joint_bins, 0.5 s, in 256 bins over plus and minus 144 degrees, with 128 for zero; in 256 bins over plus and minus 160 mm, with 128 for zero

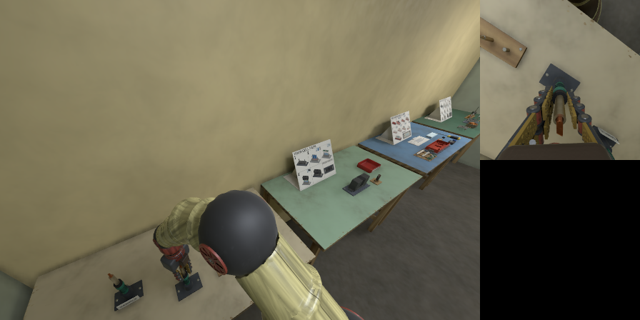R joints -40 10 32 99 0 39 167, 421 333 141, -1 0 -100, -80 61 0, 26. Torso joints 248. Base. Camera 61 177 937, 80 -18 -57, -22 -98 0

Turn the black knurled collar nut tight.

128 128 128 128 128 128 128 74 128 128 128 128
